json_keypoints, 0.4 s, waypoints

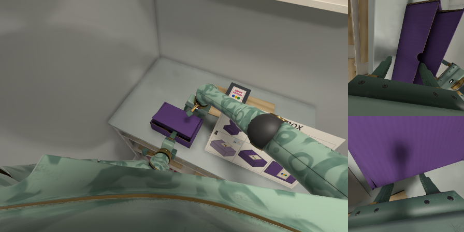R 506 -26 73, 11 22 -97, 33 91 25, 68. L 343 56 58, 78 -15 -61, 58 -21 79, 72. Base. Head 8 60. Camera 82 9 754, 50 7 -86, 14 -99 0
{"right": {"points": [492.1, -53.1, 189.3, 491.1, -66.4, 62.2, 520.4, 13.7, 84.1]}, "left": {"points": [249.0, 74.2, 131.2, 369.1, 46.9, 94.5, 316.3, 66.0, 22.0]}, "base": [0.0, 0.0, 0.000], "head": [0.141, 1.044]}

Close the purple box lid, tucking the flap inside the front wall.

{"right": {"points": [491.7, -52.5, 188.9, 490.5, -65.7, 61.8, 519.7, 14.5, 83.7]}, "left": {"points": [229.2, 81.2, 158.7, 346.3, 54.1, 115.4, 293.2, 72.8, 48.5]}, "base": [0.0, 0.1, 0.000], "head": [0.139, 1.043]}
